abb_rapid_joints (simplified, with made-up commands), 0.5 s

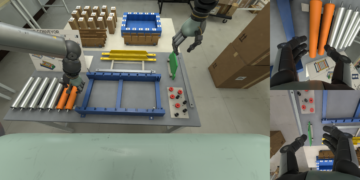R joints 132 32 -130 95 -72 33 57, 564 -240 320, 1 0 -100, 0 100 0, 45, tips 0 -32 145, 23 31 146, 0 31 146, -23 31 146. L joints 112 39 -141 111 -74 -8 65, 466 392 109, 1 44 -90, 3 90 44, 50, tips 0 36 145, 23 -31 147, 0 -31 147, -23 -31 147. Torso joints 751. Base. Head 0 60. Camera 122 0 680, 50 0 -87, 0 -100 0
T_ROB_R: MoveAbsJ [131.8,31.8,-129.8,95.3,-71.6,32.6,56.6], v10, fine, tool0;
T_ROB_R: g_MoveTo 45.3;
T_ROB_R: Set_thumb [0.0,-32.5,144.7];
T_ROB_R: Set_index [23.0,30.5,146.3];
T_ROB_R: Set_middle [0.0,30.5,146.3];
T_ROB_R: Set_ring [-23.0,30.6,146.3];
T_ROB_L: MoveAbsJ [111.8,38.8,-140.9,111.4,-73.9,-8.1,65.3], v10, fine, tool0;
T_ROB_L: g_MoveTo 49.6;
T_ROB_L: Set_thumb [0.0,36.1,145.0];
T_ROB_L: Set_index [23.0,-31.2,146.6];
T_ROB_L: Set_middle [0.0,-31.2,146.6];
T_ROB_L: Set_ring [-23.0,-31.2,146.6];
Set_torso [750.8];
Set_base [0.0,0.0,0.0];
Set_head [0.1,60.0];

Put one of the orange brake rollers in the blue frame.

T_ROB_R: MoveAbsJ [132.0,31.8,-129.8,95.3,-71.8,32.7,56.5], v10, fine, tool0;
T_ROB_R: g_MoveTo 45.4;
T_ROB_R: Set_thumb [0.0,-32.3,144.5];
T_ROB_R: Set_index [23.0,30.4,146.1];
T_ROB_R: Set_middle [0.0,30.4,146.1];
T_ROB_R: Set_ring [-23.0,30.4,146.1];
T_ROB_L: MoveAbsJ [107.1,40.5,-139.6,108.3,-73.0,-11.6,62.8], v80, fine, tool0;
T_ROB_L: g_MoveTo 48.3;
T_ROB_L: Set_thumb [0.0,34.0,145.0];
T_ROB_L: Set_index [23.0,-31.7,147.0];
T_ROB_L: Set_middle [0.0,-31.7,147.0];
T_ROB_L: Set_ring [-23.0,-31.7,147.0];
Set_torso [749.5];
